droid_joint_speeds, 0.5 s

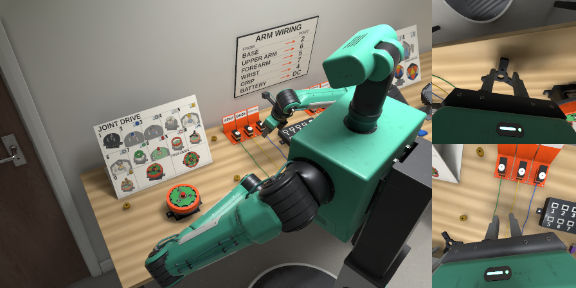R joints 38 52 -56 131 -137 91 60, 473 -223 945, 34 3 -94, 8 -100 0, 23. L joints 38 36 -88 131 -155 85 55, 334 65 834, 25 -17 -95, 59 81 1, 38. Torso joints 721. Base. Camera -191 769 1996, 50 -52 -69, -72 -70 1

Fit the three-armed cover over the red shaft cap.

[0.00, 0.00, 0.00, 0.00, 0.00, 0.00, 0.00, 0.79, -0.05, 0.00, -0.03, -0.06, -0.06, -0.08, -0.02, 0.65, 0.000, 0.000, 0.000, 0.000]
